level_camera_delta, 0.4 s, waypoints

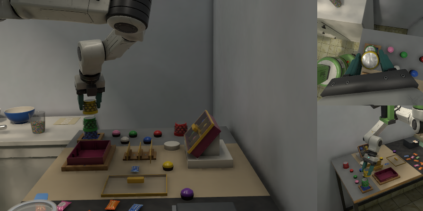R -256 264 1208, -17 86 49, 94 0 34, 51. Base. Camera 403, -1 22 97, 100 3 0

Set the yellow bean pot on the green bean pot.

R489520526500500500491 B500500500
